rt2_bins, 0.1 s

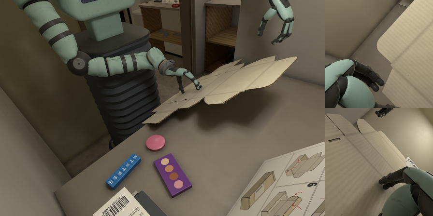R 426 95 861, 57 6 -82, 81 8 58, 81, tips 13 -10 102, 18 89 104, 3 89 105. L 599 267 1046, -32 -4 -95, -94 -9 32, 35, tips 12 -15 105, 18 -63 105, 3 -63 105. Base. Camera 871 -334 1286, -65 42 -63, 62 77 -12

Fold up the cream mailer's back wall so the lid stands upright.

0 128 128 128 128 128 128 28 128 128 128 128 128 128 128 128 128 136 127 121 128 132 128 144 128 128 128 128 128 128 128 128 128 128 128 128
